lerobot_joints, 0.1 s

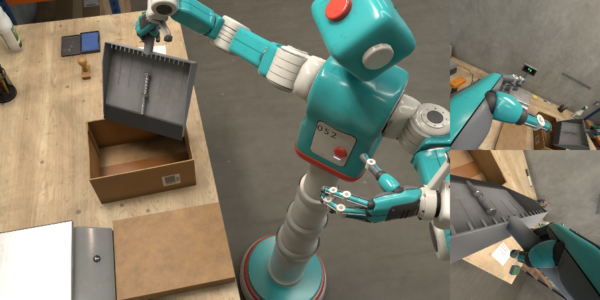R joints -50 59 99 96 43 -112 -4, 58 -523 1259, -41 -3 -91, 56 -80 -22, 7, tips 11 21 83, 17 49 86, 4 26 70, -5 20 58, -13 24 59. L joints 86 33 -19 88 102 -79 76, 333 65 1509, -27 -95 -16, -96 27 4, 63, tips 10 8 81, 14 -69 82, 3 -70 83, -8 -70 80, -19 -69 68. Torso joints 577. Camera 649 78 1958, -48 -30 -82, -55 83 1
{"right_j1.pos": -49.8, "right_j2.pos": 58.9, "right_j3.pos": 99.4, "right_j4.pos": 96.1, "right_j5.pos": 43.1, "right_j6.pos": -112.1, "right_j7.pos": -3.7, "right_grip.pos": 10, "right_thumb_x.pos": 11.5, "right_thumb_y.pos": 21.0, "right_thumb_z.pos": 83.1, "right_index_x.pos": 16.8, "right_index_y.pos": 49.4, "right_index_z.pos": 85.5, "right_middle_x.pos": 3.7, "right_middle_y.pos": 25.5, "right_middle_z.pos": 69.7, "right_ring_x.pos": -5.1, "right_ring_y.pos": 20.2, "right_ring_z.pos": 57.7, "right_little_x.pos": -12.9, "right_little_y.pos": 23.7, "right_little_z.pos": 59.5, "left_j1.pos": 86.5, "left_j2.pos": 33.1, "left_j3.pos": -19.0, "left_j4.pos": 87.6, "left_j5.pos": 101.7, "left_j6.pos": -78.8, "left_j7.pos": 75.8, "left_grip.pos": 100, "left_thumb_x.pos": 9.9, "left_thumb_y.pos": 7.6, "left_thumb_z.pos": 81.3, "left_index_x.pos": 13.9, "left_index_y.pos": -69.4, "left_index_z.pos": 82.1, "left_middle_x.pos": 2.6, "left_middle_y.pos": -69.7, "left_middle_z.pos": 82.7, "left_ring_x.pos": -8.3, "left_ring_y.pos": -70.2, "left_ring_z.pos": 80.2, "left_little_x.pos": -18.6, "left_little_y.pos": -68.6, "left_little_z.pos": 67.6, "t1.pos": 576.8}

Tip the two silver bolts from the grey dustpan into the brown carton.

{"right_j1.pos": -49.7, "right_j2.pos": 59.1, "right_j3.pos": 99.7, "right_j4.pos": 95.8, "right_j5.pos": 43.3, "right_j6.pos": -112.1, "right_j7.pos": -3.7, "right_grip.pos": 0, "right_thumb_x.pos": 9.1, "right_thumb_y.pos": 26.5, "right_thumb_z.pos": 81.9, "right_index_x.pos": 16.1, "right_index_y.pos": 43.0, "right_index_z.pos": 84.5, "right_middle_x.pos": 4.4, "right_middle_y.pos": 23.1, "right_middle_z.pos": 68.1, "right_ring_x.pos": -4.2, "right_ring_y.pos": 19.0, "right_ring_z.pos": 50.5, "right_little_x.pos": -12.5, "right_little_y.pos": 24.3, "right_little_z.pos": 60.2, "left_j1.pos": 86.5, "left_j2.pos": 33.1, "left_j3.pos": -19.1, "left_j4.pos": 87.6, "left_j5.pos": 101.7, "left_j6.pos": -78.8, "left_j7.pos": 75.8, "left_grip.pos": 100, "left_thumb_x.pos": 9.9, "left_thumb_y.pos": 7.6, "left_thumb_z.pos": 81.4, "left_index_x.pos": 13.9, "left_index_y.pos": -69.4, "left_index_z.pos": 82.1, "left_middle_x.pos": 2.6, "left_middle_y.pos": -69.7, "left_middle_z.pos": 82.7, "left_ring_x.pos": -8.3, "left_ring_y.pos": -70.2, "left_ring_z.pos": 80.2, "left_little_x.pos": -18.6, "left_little_y.pos": -68.6, "left_little_z.pos": 67.6, "t1.pos": 576.9}
